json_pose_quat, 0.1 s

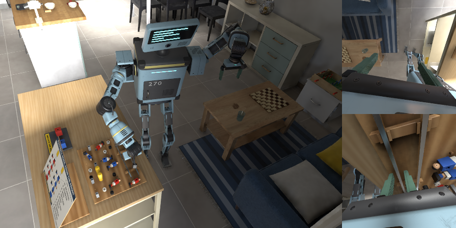R 468 -289 31, -42 -10 -90, 25 -97 -1, 27. L 334 367 513, 0 0 -100, 0 -100 0, 110. Base. Camera 1423 -359 1403, -67 23 -71, 25 97 8
{"right": {"position": [0.468, -0.289, 0.031], "rotation": [0.025, 0.968, 0.122, -0.218], "gripper": 0.027}, "left": {"position": [0.334, 0.367, 0.513], "rotation": [0.000, 1.000, 0.000, -0.001], "gripper": 0.110}, "base": [0.000, 0.000, 0.000]}

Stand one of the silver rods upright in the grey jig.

{"right": {"rotation": [0.025, 0.968, 0.123, -0.217], "gripper": 0.000}}
